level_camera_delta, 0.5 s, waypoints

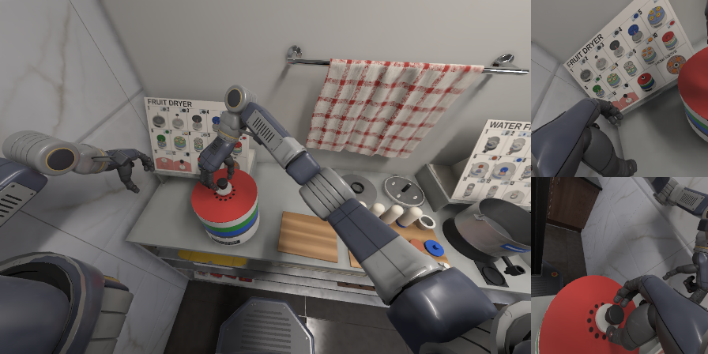R -132 436 348, 0 100 -1, -74 -1 -67, 39, tips 15 20 125, 24 73 125, 7 74 125, -10 40 66, -21 39 60. L -375 429 353, 0 100 0, -2 0 -100, 69, tips 15 -5 124, 24 -88 125, 6 -89 125, -10 -40 66, -21 -39 59. Base. Head 5 50. Camera 1501, 0 77 64, 100 0 0

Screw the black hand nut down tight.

R501500500500495499490t500506500i500496500m500495500r500500499l500500500 L501500500500500500501t500500500i500500500m500500500r500500499l500500500 B500500500 E501499
